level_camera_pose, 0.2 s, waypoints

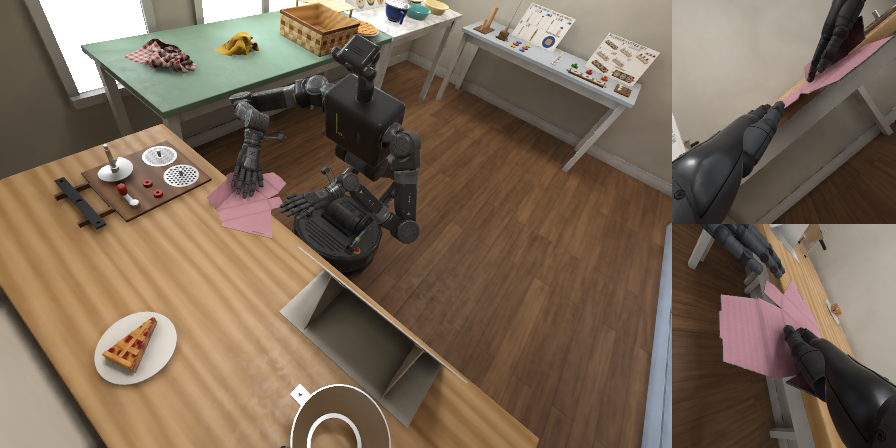R -176 879 913, -23 96 -13, 13 -10 -99, 30, tips 55 104 74, 27 144 96, 5 154 102, -18 145 98, -39 121 88. L 24 911 806, -46 82 -34, 66 57 49, 30, tips 55 -104 74, 27 -144 97, 4 -153 101, -17 -145 98, -39 -118 91. Base. Camera 1676, 14 75 65, 98 -18 0
R456720478477596487513490401030t500500500i500500500m500500500r500500500l500500500 L506728452454582466566557549030t500500500i500500500m500500500r500500500l500500500 B500500500

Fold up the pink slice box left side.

R456722479476597492514495401015i504489511m503493507r501500500l499502497 L504735449446576463563565543029l499495494
